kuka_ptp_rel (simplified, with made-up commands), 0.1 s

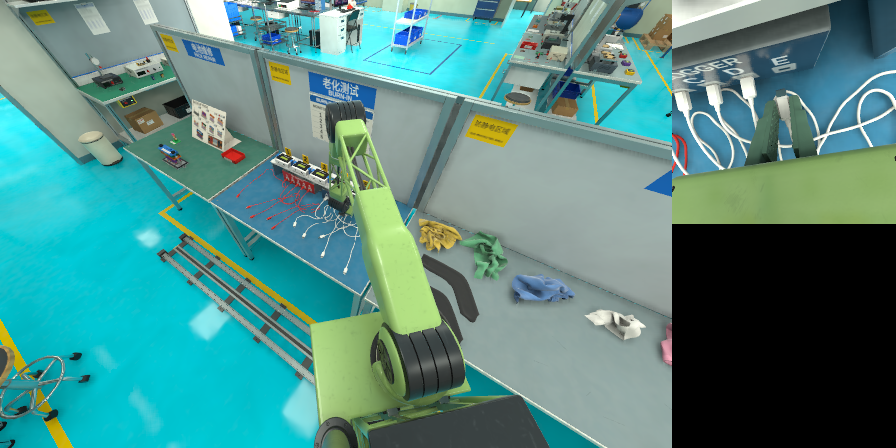R joints -2 74 104 45 -28 -3, 895 -50 36, 38 -32 -87, -65 -76 0, 15. Torso joints 974. Base. Head -10 52. Camera 14 182 1088, 61 -11 -79, -17 -99 0

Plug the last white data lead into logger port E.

PTP_REL {A1 0.21, A2 0.08, A3 -0.37, A4 0.66, A5 0.22, A6 -0.44}
GRIP(0.0)
